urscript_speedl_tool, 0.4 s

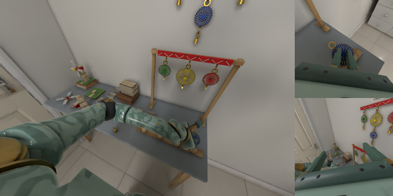R 214 -80 114, -54 8 84, 83 -9 55, 110. L 243 496 242, 68 70 22, 11 20 -97, 17. Base. Head 24 42. Camera 585, 0 67 74, 100 0 0

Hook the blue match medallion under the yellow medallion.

speedl(in_tool([0.000, 0.000, 0.000, 0.00, 0.00, 0.00]), a=5) # right
rq_move(0) # right
speedl(in_tool([0.005, -0.146, -0.047, 0.67, 0.46, 0.52]), a=5) # left
rq_move(226) # left
set_base([0.000, 0.000, 0.000])
set_head([0.00, 0.00])
